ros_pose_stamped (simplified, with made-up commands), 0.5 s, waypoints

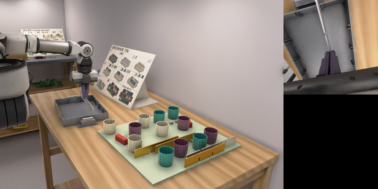R 603 415 78, 0 5 -100, 99 -12 -1, 2. Base. Camera 218 -647 467, 53 79 -32, 84 -55 3
pose: {position: {x: 0.6027, y: 0.4153, z: 0.0777}, orientation: {x: -0.750, y: -0.661, z: -0.015, w: 0.019}}
gripper: {position: 0.0019}
base: {forward: 0.0000, left: 0.0000, turn_left: 0.000}

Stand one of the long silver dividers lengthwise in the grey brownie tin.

pose: {position: {x: 0.6028, y: 0.4135, z: 0.0678}, orientation: {x: -0.750, y: -0.661, z: -0.013, w: 0.016}}
gripper: {position: 0.0004}
